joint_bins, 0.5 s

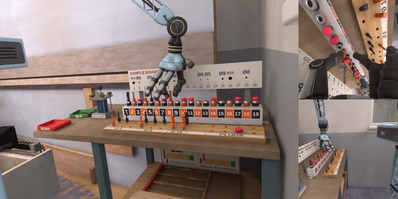R joints 23 61 -39 93 56 55 134, 548 -502 136, 7 17 -98, -73 68 6, 27, tips 0 -26 175, 30 114 166, 0 24 178, -30 113 167. Torso joints 677. Base. Camera -398 -556 311, 97 16 -20, 14 -98 -10

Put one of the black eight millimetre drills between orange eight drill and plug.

138 114 137 172 142 99 79 49 128 128 128 128 132 126 128 128 128 128 133 124 128 128 128 128
